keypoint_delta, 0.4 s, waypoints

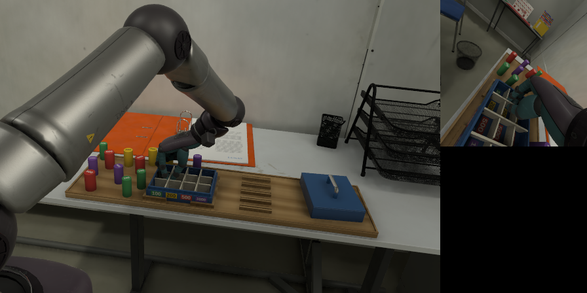R -90 491 805, -11 99 2, -99 -11 12, 0, tips 15 38 125, 24 52 126, 7 53 126, -10 43 56, -22 42 50. Base. Camera 538, 4 44 90, 100 -8 0

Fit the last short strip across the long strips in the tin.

R500501500525503497475497503t500485499i501516500m500516499r500498503l500499503
